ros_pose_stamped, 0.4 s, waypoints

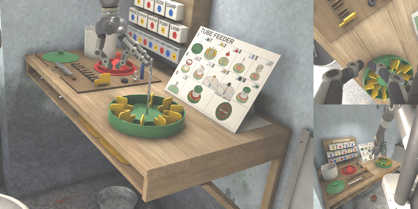R 563 153 985, 12 0 -99, 99 -1 12, 7, tips 0 -17 176, 30 123 158, 0 14 178, -30 121 160. Camera 703 -1223 1433, 2 92 -40, 100 2 10
pose: {position: {x: 0.5626, y: 0.1533, z: 0.9854}, orientation: {x: 0.711, y: 0.701, z: 0.041, w: 0.042}}
gripper: {position: 0.0074}
thumb: {thumb_x: 0.0000, thumb_y: -0.0165, thumb_z: 0.1758}
index: {index_x: 0.0303, index_y: 0.1235, index_z: 0.1580}
middle: {middle_x: 0.0000, middle_y: 0.0142, middle_z: 0.1777}
ring: {ring_x: -0.0303, ring_y: 0.1214, ring_z: 0.1600}

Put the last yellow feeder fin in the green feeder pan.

pose: {position: {x: 0.5345, y: 0.2317, z: 0.9595}, orientation: {x: 0.887, y: 0.456, z: 0.031, w: 0.061}}
gripper: {position: 0.0077}
thumb: {thumb_x: 0.0000, thumb_y: -0.0168, thumb_z: 0.1757}
index: {index_x: 0.0303, index_y: 0.1245, index_z: 0.1575}
middle: {middle_x: 0.0000, middle_y: 0.0146, middle_z: 0.1779}
ring: {ring_x: -0.0303, ring_y: 0.1254, ring_z: 0.1560}
